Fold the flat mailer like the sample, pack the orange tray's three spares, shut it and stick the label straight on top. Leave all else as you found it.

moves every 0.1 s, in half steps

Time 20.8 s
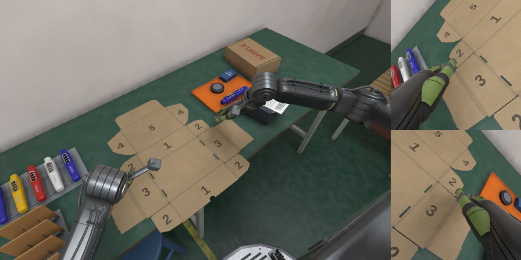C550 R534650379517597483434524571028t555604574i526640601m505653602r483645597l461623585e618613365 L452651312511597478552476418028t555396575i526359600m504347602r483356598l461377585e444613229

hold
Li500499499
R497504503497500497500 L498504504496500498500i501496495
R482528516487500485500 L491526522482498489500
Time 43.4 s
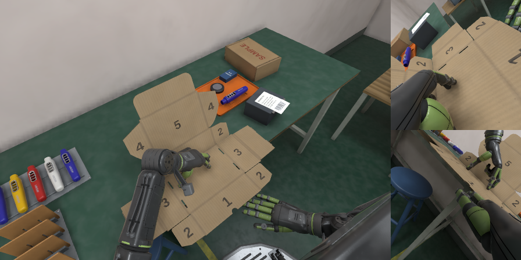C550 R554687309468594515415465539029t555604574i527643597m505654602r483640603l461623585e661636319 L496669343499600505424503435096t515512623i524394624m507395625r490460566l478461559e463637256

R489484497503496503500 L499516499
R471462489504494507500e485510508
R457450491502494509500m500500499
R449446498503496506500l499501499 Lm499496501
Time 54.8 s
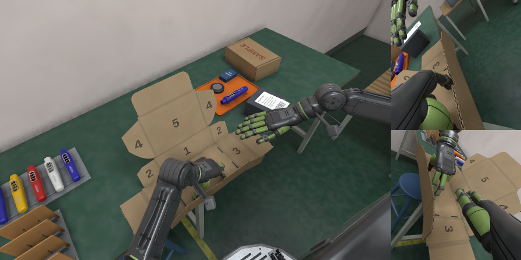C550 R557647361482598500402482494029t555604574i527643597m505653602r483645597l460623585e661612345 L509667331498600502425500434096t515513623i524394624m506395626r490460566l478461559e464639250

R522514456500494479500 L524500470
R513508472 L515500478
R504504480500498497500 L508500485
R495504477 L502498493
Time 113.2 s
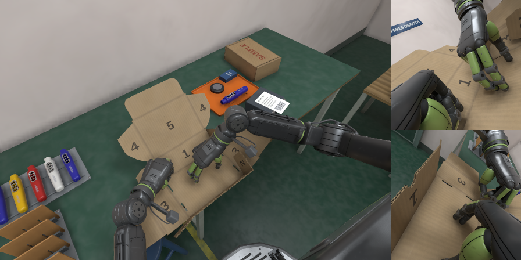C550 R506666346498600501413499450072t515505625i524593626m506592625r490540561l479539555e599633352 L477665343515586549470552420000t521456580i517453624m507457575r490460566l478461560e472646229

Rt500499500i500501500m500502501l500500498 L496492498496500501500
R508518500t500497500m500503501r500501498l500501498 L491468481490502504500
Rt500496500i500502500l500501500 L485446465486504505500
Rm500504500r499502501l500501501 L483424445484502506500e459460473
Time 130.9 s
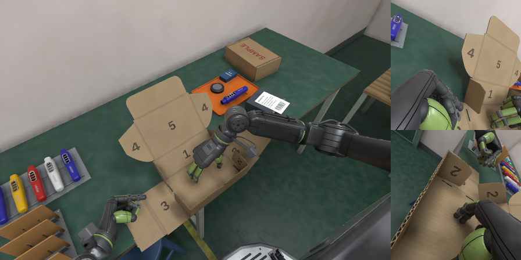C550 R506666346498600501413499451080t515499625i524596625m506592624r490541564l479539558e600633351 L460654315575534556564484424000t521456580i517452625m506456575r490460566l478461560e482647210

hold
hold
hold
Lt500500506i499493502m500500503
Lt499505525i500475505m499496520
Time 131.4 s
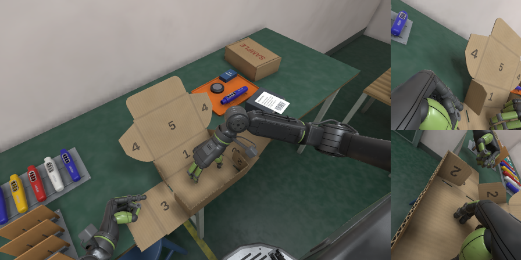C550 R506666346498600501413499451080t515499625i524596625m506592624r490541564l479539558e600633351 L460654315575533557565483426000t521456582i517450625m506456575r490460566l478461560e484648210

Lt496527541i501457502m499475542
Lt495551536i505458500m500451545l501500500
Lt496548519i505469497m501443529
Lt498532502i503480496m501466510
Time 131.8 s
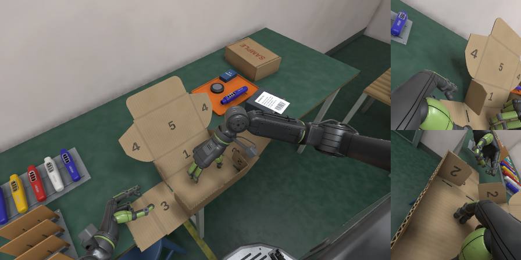C550 R506666346498600501413499451080t515499625i524596625m506592624r490541564l479539558e600633351 L460654315575533557564483425074t516499626i520406628m505413625r490460566l478461560e484648210

Lt499513497i503488497m501481500
hold
Li502497499
hold
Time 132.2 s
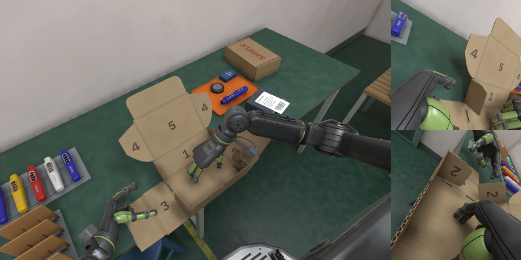C550 R506666346498600501413499451080t515499625i524596625m506592624r490541564l479539558e600633351 L460654315575533557564483425096t515512623i523395625m506394625r490460566l478461560e484648210

hold
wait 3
Lt500505498i498498499m498486496
Lt499514494i498509502m498483495
Lt498517492i500517504m498483494
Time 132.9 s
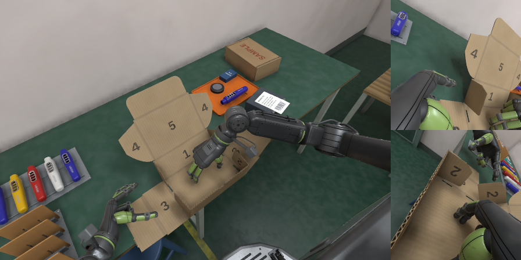C550 R506666346498600501413499451080t515499625i524596625m506592624r490541564l479539558e600633351 L460654315575533557564483425096t515517621i522398625m505383622r490460566l478461560e484648210

Lt499514493i503517504m499484493
Lt499507496i503518502m500485492
Li501518500m500488493
Li499518500m500492496
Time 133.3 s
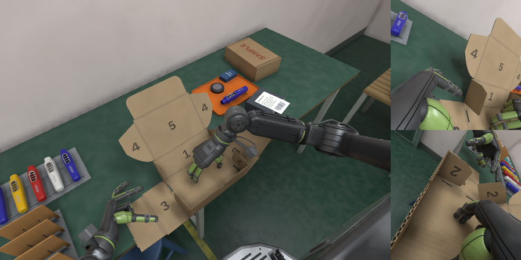C550 R506666346498600501413499451080t515499625i524596625m506592624r490541564l479539558e600633351 L460654315575533557564483425096t513529615i524423630m504364613r490460566l478461560e484648210

Li498517498m500495498
Li498517497m500496499
Lm500495497
Li499509497m500495497
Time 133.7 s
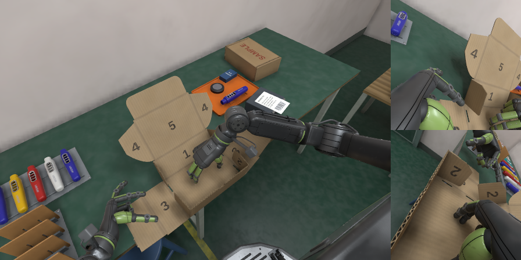C550 R506666346498600501413499451080t515499625i524596625m506592624r490541564l479539558e600633351 L460654315575533557564483425096t513529615i522445627m504357610r490460566l478461560e484648210

Li499506498m500495497
L503500503i499504498m500496497
L507504507503504500500i499504498m500496497
L512508516506510497500i500503498m500496497
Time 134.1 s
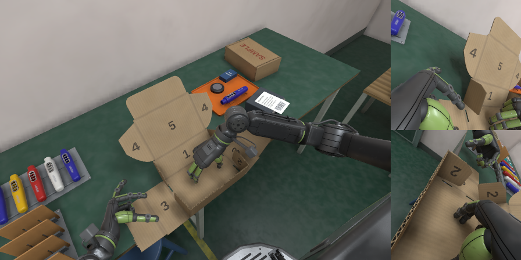C550 R506666346498600501413499451080t515499625i524596625m506592624r490541564l479539558e600633351 L460654315576533557564484425096t513529615i521451624m504352607r490460566l478461560e484649211

L515510519506512497500i500503498
L515510519506512497500i500503498
L520510522506518497500i499504497
L529512525504528496500
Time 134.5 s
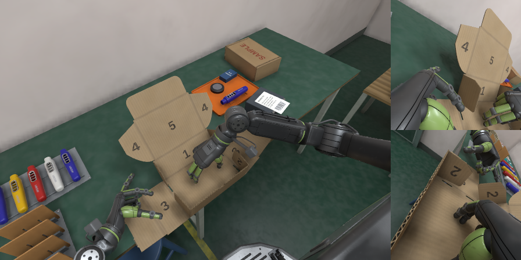C550 R506666346498600501413499451080t515499625i524596625m506592624r490541564l479539558e600633351 L465657320584528547552486416096t513529615i520456621m504349604r490460566l478461560e483650217

L534510528503542494500i500503497
L540508529503552494500i500503497
L541504512506542497500i500503497
L538500495508524500500i499504496
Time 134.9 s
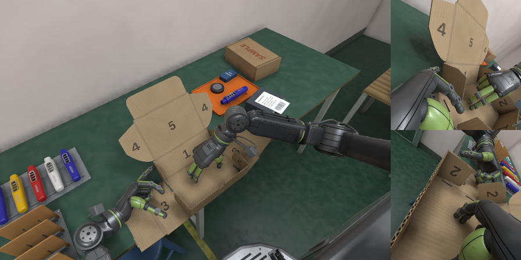C550 R506666346498600501413499450080t515499625i524596625m506592624r490541564l479539558e600633351 L473658322595523520523489403096t513529615i520460617m504349604r490460566l478461560e477649229

L535500482511508503500i499503496
L532502476513496505500i499503496m501502502
L529502481514482506500i499502496m502502502
L529502490515474508500i499503496m502502502
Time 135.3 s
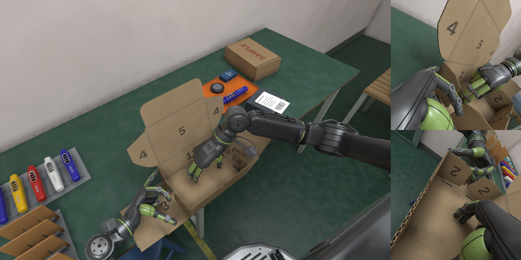C550 R506666346498600501413499450080t515499625i524596625m506592624r490541564l479539558e600633351 L480659319592525529530499405096t513529615i519464611m504348604r490460566l478461560e484652223

L526500495515472508500i500503496m502502502
L521500500512474508500i500503496
L517500501507476505500i501502496m501502501
L515498502504480504500i500502496
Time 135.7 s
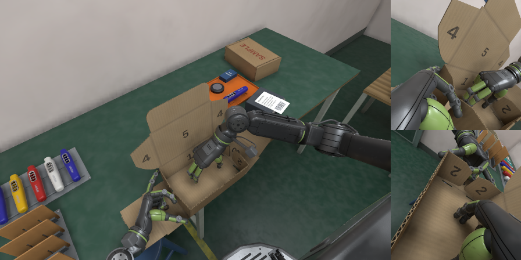C550 R506666346498600501413499450080t515499625i524596625m506592624r490541564l479539558e600633351 L483659319585526546546508411096t513529615i519467607m505349604r490460566l478461560e497655216

L514498503503484503500i500501496m499502501
L511498506501486501500i500501496
L512500508500488500500i500501496m499501503
L512500508500490500500i500501496m499503505
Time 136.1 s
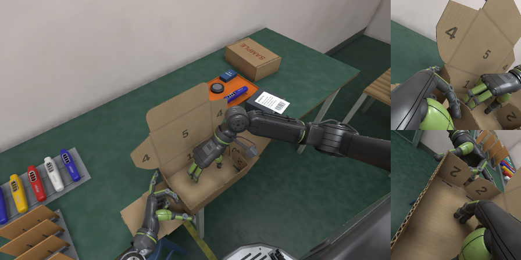C550 R506666346498600501413499451080t515499625i524596625m506592624r490541564l479539558e600633351 L485659320579527556555509417096t513529615i519469601m504349604r490460566l478461560e504656213

L508500506500492500500i500501496
L505500506500494500500i500501495m501504504
L504504507i500501495m502500499
L503510506499500499500i500500495m502496494
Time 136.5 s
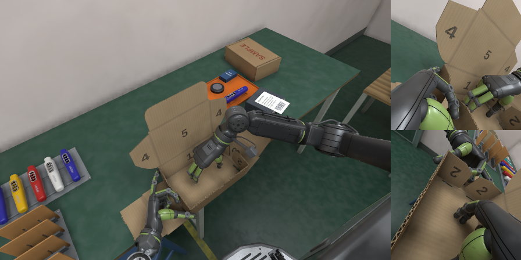C550 R506666346498600501413499451080t515499625i524596625m506592624r490541564l479539558e600633351 L486660321575527560560510420096t513529615i519470595m504349605r490460566l478461560e507656213

L501516504t500503498i500500495m502495493
L501518504500500500500i500500496m501498496
L500510503t500503498i500500495m499502502
Lt500501499i500500495m499504505
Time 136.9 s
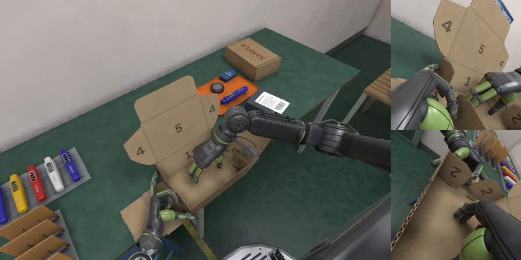C550 R507666346498600501413499451080t515499625i524596625m506593624r490541564l479539558e600633351 L486663322576527560560509420096t514532613i519470588m505346600r490460566l478461560e508656214

Li500500496m498505507
Lt500499501i500499496m498505507
Lt500499501i500499496m497505507
Li500499496m497508509
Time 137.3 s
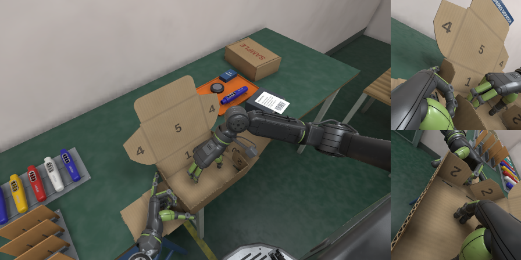C550 R506666346498600501413499451080t515499625i524596625m506592624r490541564l479539558e600633351 L486662322575527560560510421096t514530614i519469583m504347603r490460566l478461560e508656214

Li500499496m498509509
Li500499496m499502502
L504500502497502497500t500501499i500499496m501496494
L503500503489500491500i500498496m503495493
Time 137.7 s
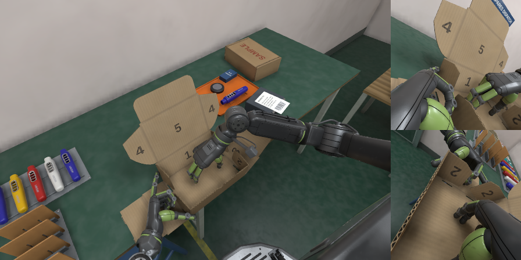C550 R507666346498600501413499451080t515499625i524596625m506592624r490541564l479539558e600633351 L486662321575526560561508421096t514531614i519468578m503347602r490460566l478461560e508656213

L499496501482500486500t500501499i501498496m504495493
L496496501481498485500i501498496m502501500
L496496501482498486500t500499501i501498496m499504504
L497496503485498489500i500499498m498504506
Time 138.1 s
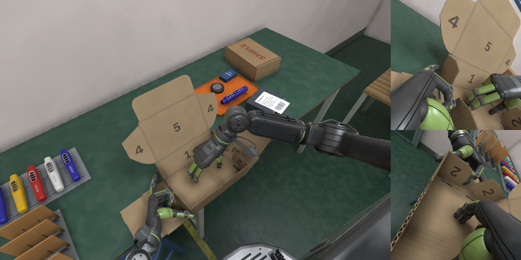C550 R507666346498600501413499451080t515499625i524596625m506593624r490541564l479539558e600633351 L485662321577527558561493421096t513532613i520465573m506347601r490460566l479461560e504655212

L497496503489500491500t500496502
L500498503t501496502
L503498503499504499500m500501501
L504498504500506500500t502499502
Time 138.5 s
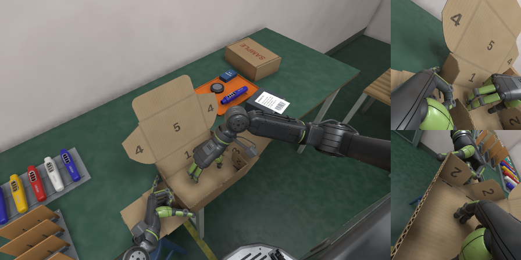C550 R507666346498600501413499451080t515499625i524596625m506592624r490541564l479539558e600633351 L485661322579527555559486421096t513529614i520465572m504348604r490460566l478461560e501655212

L505500506500506500500
L505500506500506500500t503499501m500500499
L505500506501508501500t503501499m501500499
L505500506507506505500m502501500
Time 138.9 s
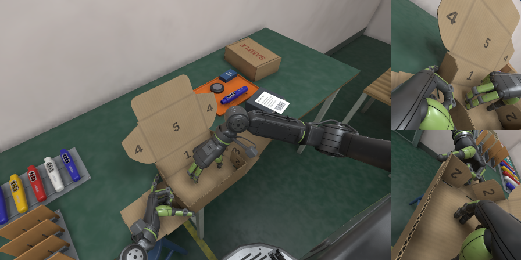C550 R506666346498600501413499451080t515499625i524596625m506592624r490541564l479539558e600633351 L486662322581527552556488418096t515528615i520465572m503346600r490460566l478461560e499655213

L507502505515504508500t500502499m503505505
L506502503519502509500t498500500m506509509
L506502503518502511500t497499501m509510511
L506504503515502508500t498501499m511508509
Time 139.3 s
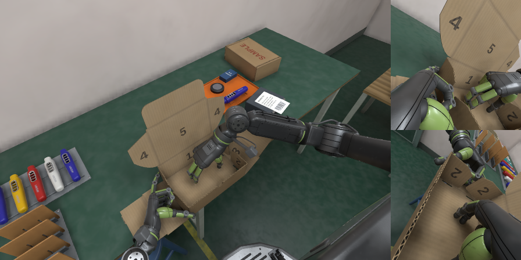C550 R506666346498600501413499451080t515499625i524596625m506592624r490541564l479539558e600633351 L486662322580526555556501417096t514528616i520465572m506350605r490460566l479461559e502656214

L506508503513502505500t499502499m510506507
L506514503510504502500m506505505
L504518504m500502502
Lt499503498m494500500
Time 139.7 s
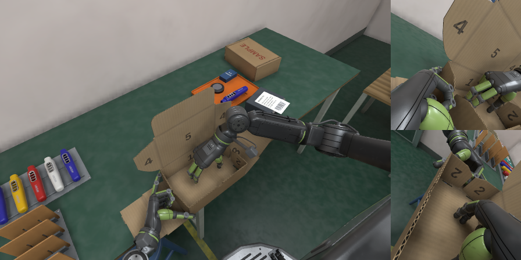C550 R507666346498600501413499451080t514499625i524596625m506593624r490541564l479539558e600633351 L486663322579525556556507417096t514528616i520465572m510351607r490460566l480462558e504656215

Lm489497496
L505514506500502494500t499504497m487496493
Lm490496493
Lt500501499m501499499
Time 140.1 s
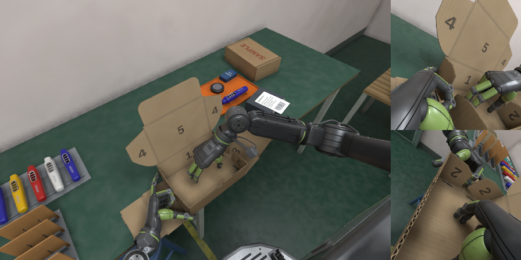C550 R507666346498600501413499451080t514499625i524596625m506593624r490541564l479539558e600633351 L486663322579526556556507418096t513532613i520465572m496347600r490460566l480462558e505656215

Lm507501503
Lt500499501m508503504
Lm513506507
Lm511514513
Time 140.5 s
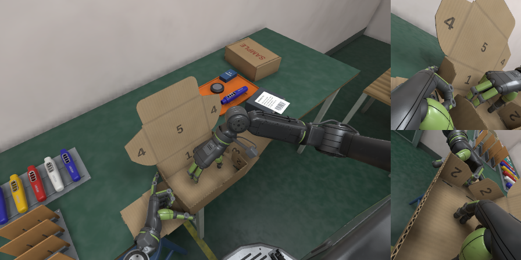C550 R507666346498600501413499451080t514499625i524596625m506593624r490541564l479539558e600633351 L486663322578526556557506418096t513530614i520465572m504348603r490460566l480462558e505656215

Lm512514513
Lm508515512
Lm503515512
Lm497513510
Lm492512509
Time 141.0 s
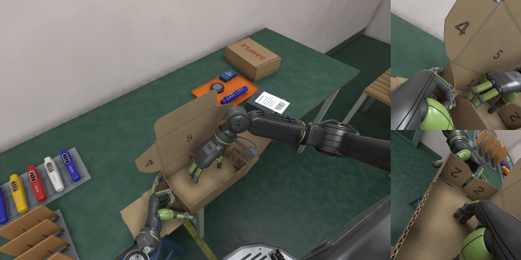C550 R507666346498600501413499451080t514499625i524596625m506593624r490541564l479539558e600633351 L486663322578526557557507418096t513530614i520465572m509356611r490460566l480462558e505656215

Lt500502499m488510507
Lt501502498m488508505
Lt501503498m488507504
Lt500502498m493505502
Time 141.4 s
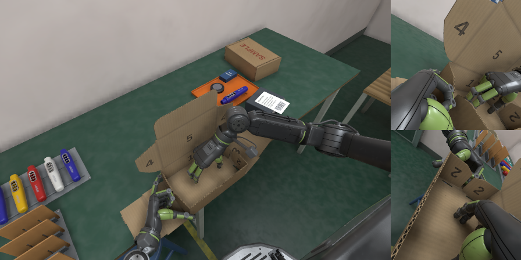C550 R507666346498600501413499451080t514499625i524596625m506593624r490541564l479539558e600633351 L486663322578525557557507418096t514532613i520465572m498357611r490460566l480462558e505656215

Lt499500500m499502501
Lt499499501m507500500
Lm513498500
Lt500499501m504495497
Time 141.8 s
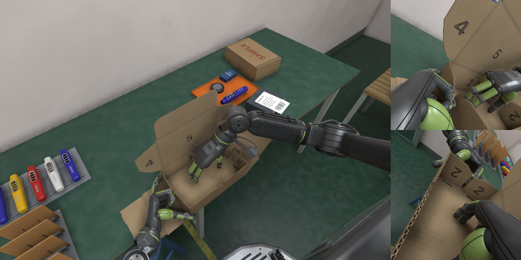C550 R507666346498600501413499451080t514499625i524596625m506593624r490541564l479539558e600633351 L486663322579526556556507418096t513530614i520465572m502355609r490460566l480462558e505656215

Lm497495496
Lm487498496
Lt500502499m487501498
Lt500503498m494503501
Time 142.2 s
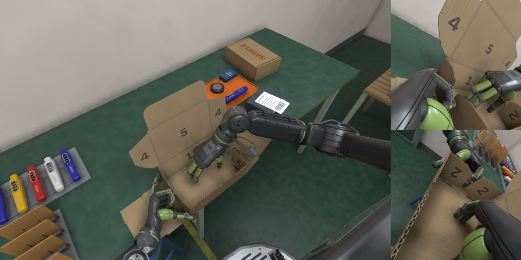C550 R507666346498600501413499451080t514499625i524596625m506593624r490541564l479539558e600633351 L486663322579526556556507418096t513529615i520465572m494351605r490460566l480462558e504656215

Lm500506505
Lm506508508
Lm510511510
Lt499500500m513512511
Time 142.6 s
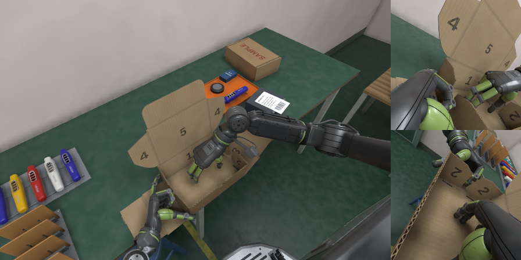C550 R507666346498600501413499451080t514499625i524596625m506593624r490541564l479539558e600633351 L486663322579526556557507418096t513531614i520465572m494354607r490460566l480462558e505656215

Lt500499500m513512510
Lm511510508
Lm505506505
Lm500502503
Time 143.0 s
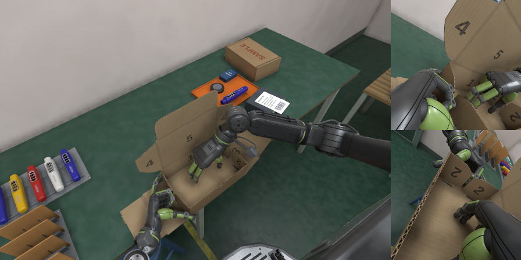C550 R507666346498600501413499451080t514499625i524596625m506593624r490541564l479539558e600633351 L486663322578526557557506418096t513531613i520465572m502357611r490460566l480462558e505656215

R507500499 Lt500498502m494499500
R509468498 L506514503t501497502m490498497
R511434498r500500501 L506516503t501497502m487497495
R515412502499500501500t500498499m500501500r500500502l500500501 Lm488498494
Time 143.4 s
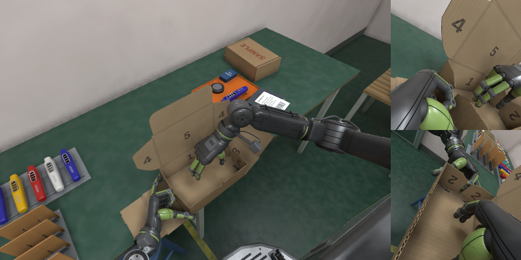C550 R509657345499600501413499450083t515498625i524596625m507596625r490541565l479539558e600631353 L486663322579526556556507418096t514529614i520465572m490353607r490460566l480462558e505656215

R521408502497500503500 Lt500499501m497499497
R528404504496500504500t500499500 Lt500499501m506500501
R531402504496500504500
R531400507497500503500
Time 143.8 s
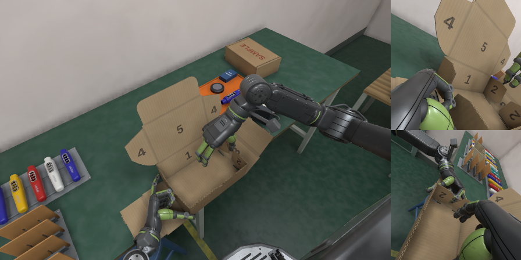C550 R514639345496600499413496450085t515497624i524596625m506597625r490541566l478539559e603624358 L486663322579526556556507418096t514529615i520465572m490351604r490460566l480462558e504656215

R524424505497500503500 Lt500502499m511505506
R511464503 Lt500501500m513508509
Lt499500500m513512511
L506516503502504493500m513514512
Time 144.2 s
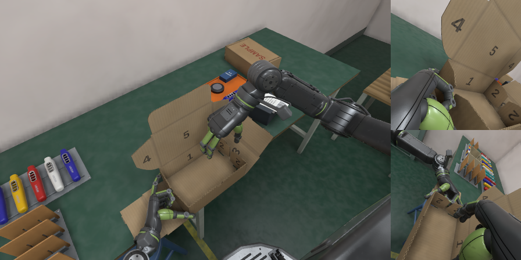C550 R518628345494600498413494450085t515497625i524596625m506597625r490541566l478539559e604620361 L486663322579526556557507418096t514527616i520465572m500355609r490460566l480462558e505656215

Lm508513510
Lt500502499m503509507
hold
hold
R497502506
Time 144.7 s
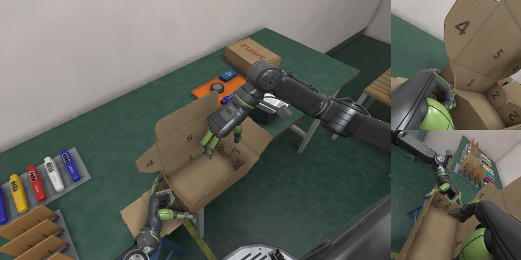C550 R518629345495600498413494450085t515497625i524596625m506597625r490541566l478539559e603620361 L486664322578526556557507418096t514528616i520465572m502357611r490460566l480462558e505656215

Lt500504497m490495494
R498502504 Lm487493491
Lt500504497m486491489
Lt500501499m496497497
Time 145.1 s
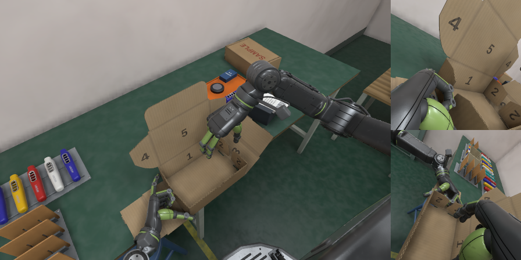C550 R517629345495600498413494450085t515497625i524596625m506597625r490541566l478539559e603620361 L486664322579526556556507418096t514532613i520465572m490350603r490460566l480462558e505656215

Lm505503504
Lt500499501m507505506
Lm508505506
Lm511509509
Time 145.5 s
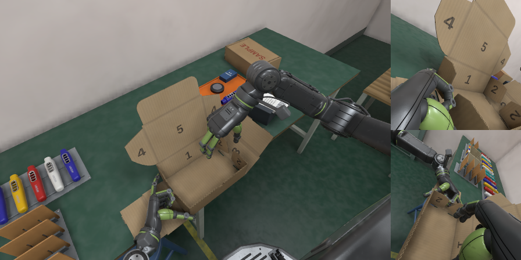C550 R517629345495600498413494450085t515497625i524596625m506597625r490541566l478539559e603620361 L486664322579526556556507418096t514531614i520465572m493351605r490460566l480462558e505656215

Lm513512511
Lm513514512
L506514503m511514511
Lm504510508
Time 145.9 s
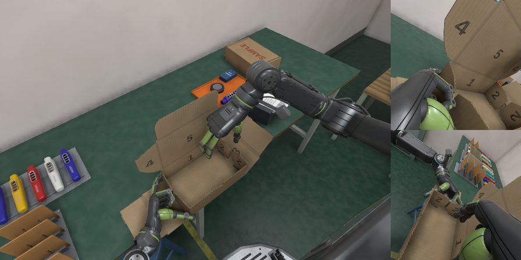C550 R517629345495600498413494450085t515497625i524596625m506597625r490541566l478539559e603620361 L486664322578526557557507418096t514531614i520465572m503357611r490460566l480462558e505656215

Lm504508507
Lm508507507
Lm509506506
Lm510506505
hold
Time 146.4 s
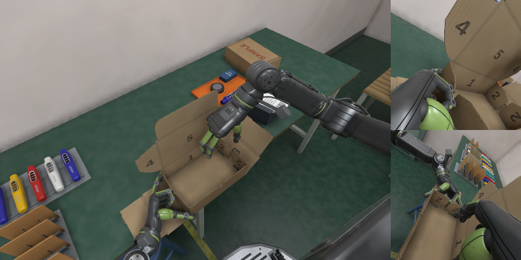C550 R517629345495600498413494450085t515497625i524596625m506597625r490541566l478539559e603620361 L486663322578526557557506418096t514531614i520465572m507355611r490460566l480462558e505656215

Lm506505503
Lm503502500
Lm501500498
Lm498501499
Lm495502501
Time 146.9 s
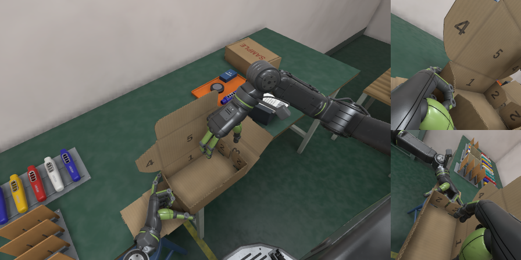C550 R517629345495600498413494450085t515497625i524596625m506597625r490541566l478539559e603620361 L486663322579526556556507418096t514531614i520465572m506355609r490460566l480462558e504656215

Lm493503503
Lm492504505
Lm494506506
R501500504t500501500i500497500m500498500 Lm499506506
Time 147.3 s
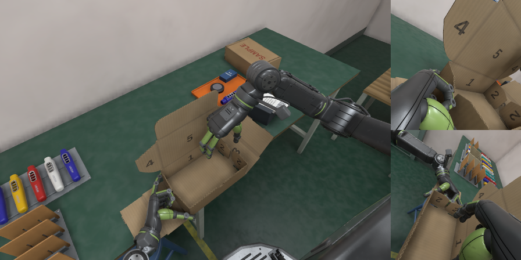C550 R517629345495600498413494450085t515497625i524596625m506597625r490541566l478539559e603620361 L486663322579526556556507418096t514531614i520465572m499356611r490460566l480462558e504656215

R529496525494498508500t500511500i500488500m500488500 Lm504506506
R571490554486494521500i500488500 Lm509507506
R599486572483492526500t500509500i500488500m500488500 Lm512507505
R604486578482492527500t500509500i500495500m500495500 Lm513505503
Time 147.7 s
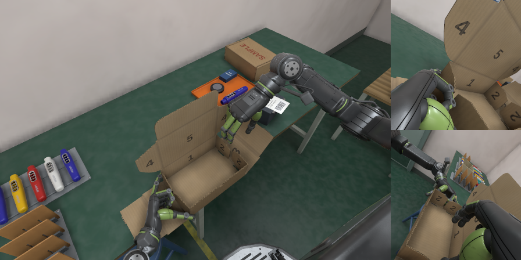C550 R533626356480597488418477448060t515508625i524582625m506583625r490541566l478539559e619622359 L486663322578526557557507418096t514531614i520465572m504356611r490460566l480462558e505656215

R599490575480490526500t500502500i500496500m500495500 Lm513503501
R597498574480490526500t500502500 Lm509502500
R593516569479500530500t500502500i500498500 Lm503502500
R592540565477514534500 Lm495504502
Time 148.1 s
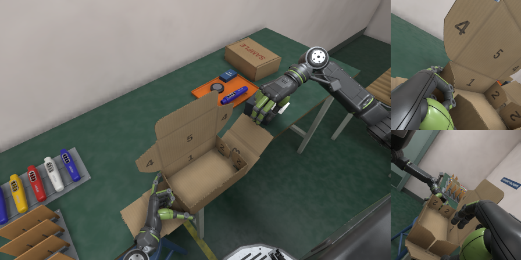C550 R553627371459587474427451451053t515512625i524580625m506580625r490541566l478539559e636625353 L486663322579526556556507418096t514531614i520465572m511355609r490460566l480462558e504656215

R584560559479524536500t500503500 Lm488505504
R575574553479526536500t500503500i500497500m500497500r500500499 Lm487506506
R548582532482518530500t500500499i500499500m500499500r500499500 Lm487506506
R512586508488510519500t500501500i500501500 Lm491506506
